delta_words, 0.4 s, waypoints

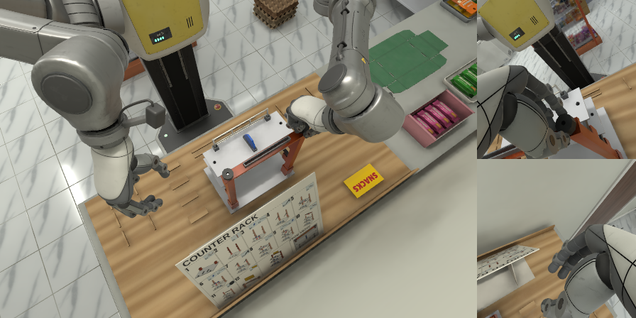R -160 458 133, 29 94 16, -39 27 -88, 37, tips 14 24 134, 26 77 136, 7 78 135, -11 43 71. L 148 570 317, -1 100 -1, 69 0 -73, 13, tips 16 -33 134, 27 -68 136, 6 -56 130, -11 -47 60. Base. Camera 1701, -2 92 38, 100 2 0

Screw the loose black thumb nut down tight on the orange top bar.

R away 1t500500500i500500500m500499500r500500500 L right 1 away 2 tipaway 0 open 6t500504500i500496500m500496500r500500500 B500500500
